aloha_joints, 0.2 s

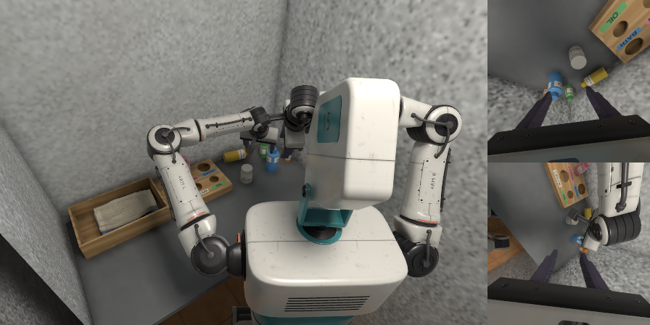R joints 148 7 -92 92 -63 92 -4, 381 30 1136, 50 -2 -87, 86 -3 50, 57. L joints 121 29 -106 98 90 -68 57, 570 80 974, 51 -12 -85, 24 97 1, 87. Torso joints 241. Base. Camera -302 205 1666, 75 -6 -66, -4 -100 4
[2.106, 0.506, -1.849, 1.716, 1.568, -1.181, 0.992, 0.68, 2.575, 0.130, -1.609, 1.613, -1.097, 1.599, -0.068, 0.44, 0.241, 0.000, 0.000, 0.000]

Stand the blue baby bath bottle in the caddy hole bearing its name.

[2.071, 0.450, -1.835, 1.657, 1.559, -1.158, 0.976, 0.68, 2.575, 0.130, -1.609, 1.614, -1.097, 1.599, -0.067, 0.44, 0.241, 0.000, 0.000, 0.000]
